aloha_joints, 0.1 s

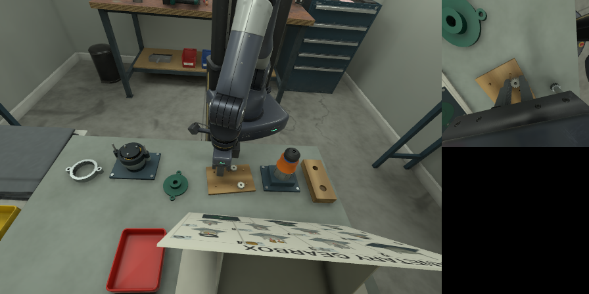R joints 39 27 112 0 42 76, 323 -211 21, 0 0 -100, -91 42 0, 19. Torso joints 482. Base. Camera 639 -370 522, -60 29 -75, 36 93 7
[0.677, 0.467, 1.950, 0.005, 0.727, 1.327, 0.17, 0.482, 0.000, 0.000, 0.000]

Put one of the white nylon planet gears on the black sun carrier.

[0.676, 0.447, 1.944, 0.004, 0.752, 1.328, 0.12, 0.482, 0.000, 0.000, 0.000]
